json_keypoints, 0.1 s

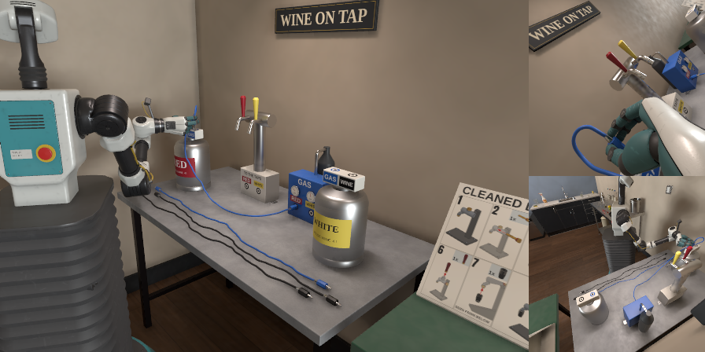R 550 -431 1062, 71 -70 -4, -70 -71 5, 9, tips 16 37 123, 23 60 125, 6 62 124, -10 43 56, -22 42 51. Base. Camera -1148 -401 1363, 93 -19 -32, -20 -98 1
{"arm": {"points": [464.3, -347.2, 1066.7, 560.0, -421.0, 1061.6, 539.4, -441.9, 1063.1], "thumb": [15.9, 36.7, 122.9], "index": [23.3, 60.0, 124.6], "middle": [6.3, 62.1, 124.3], "ring": [-9.9, 43.0, 56.1], "little": [-21.9, 42.3, 51.0]}, "base": [0.0, 0.0, 0.000]}

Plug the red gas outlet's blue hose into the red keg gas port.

{"arm": {"points": [465.5, -348.1, 1062.1, 557.8, -425.4, 1060.0, 543.8, -439.6, 1061.7], "thumb": [15.9, 50.1, 117.9], "index": [22.1, 52.8, 122.1], "middle": [5.8, 53.5, 120.7], "ring": [-10.1, 42.4, 55.9], "little": [-21.4, 41.9, 51.2]}}
